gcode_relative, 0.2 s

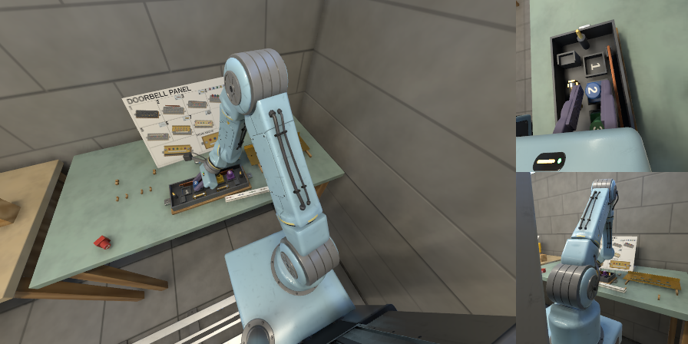R 462 238 50, 1 77 -64, 100 -1 0, 28. Base. Camera 9 157 615, 57 -23 -79, -38 -93 0

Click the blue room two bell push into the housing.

G91 G1 X1.4 Y-0.4 Z3.0 A0.0 B0.0 C0.0 S34.1
